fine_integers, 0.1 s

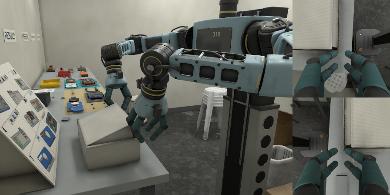R 451 -104 908, 0 37 -93, 100 0 0, 16, tips 19 -16 131, 19 16 131, -19 16 131, -19 -16 131. L 453 163 914, 0 -37 -93, -100 0 0, 16, tips 19 16 131, 19 -16 131, -19 -16 131, -19 16 131. Base. Camera 669 689 1166, -37 -89 -26, -92 38 0
45103,-10403,90826,-20150,-20065,-3902,1554,1865,-1594,13140,1857,1579,13080,-1857,1564,13085,-1857,-1597,13116,45287,16342,91382,20108,-20154,3867,1625,1860,1614,13118,1857,-1632,13122,-1857,-1570,13104,-1857,1589,13105,0,0,0

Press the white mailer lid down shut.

45079,-10415,90849,-20149,-20070,-3910,1593,1864,-1592,13143,1857,1608,13089,-1857,1621,13161,-1857,-1556,13040,45236,16231,90963,20094,-20156,3874,1648,1860,1696,13153,1857,-1666,13151,-1857,-1559,13108,-1857,1661,13134,-1,0,-1
